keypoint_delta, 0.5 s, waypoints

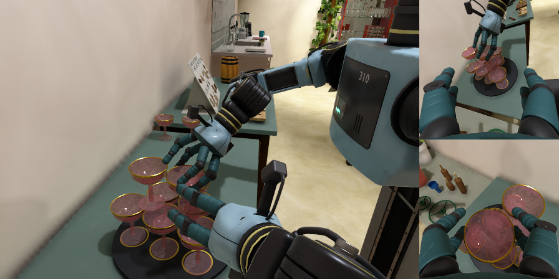R -57 315 505, -67 67 -33, -44 0 90, 76, tips 19 -47 131, 19 46 131, -19 47 131, -19 -47 131. L 21 270 321, -26 40 88, 92 38 10, 112, tips 19 66 131, 19 -66 131, -19 -66 131, -19 66 131. Base. Camera 544, 1 42 91, 100 -2 0

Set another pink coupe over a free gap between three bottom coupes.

R500500501507500486493500515t500490500i500511500m500492503r500504503 L500500500500500499500500500 B500499500
